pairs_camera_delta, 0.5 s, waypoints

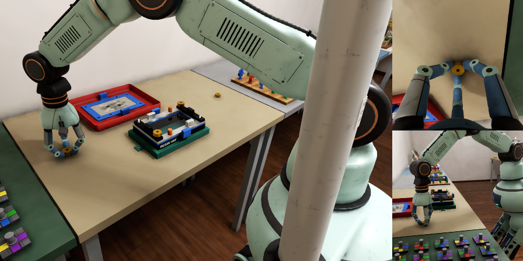R -372 54 760, -8 83 55, -100 -7 -3, 22, tips 0 -18 147, 17 10 148, -16 9 148. Base. Camera 509, 8 -83 -55

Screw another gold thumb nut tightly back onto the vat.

position x=+0 y=+0 z=+0 grip=-17 thumb thumb_x=+0 thumb_y=+13 thumb_z=-8 index index_x=-17 index_y=-10 index_z=-11 middle middle_x=+17 middle_y=-10 middle_z=-11
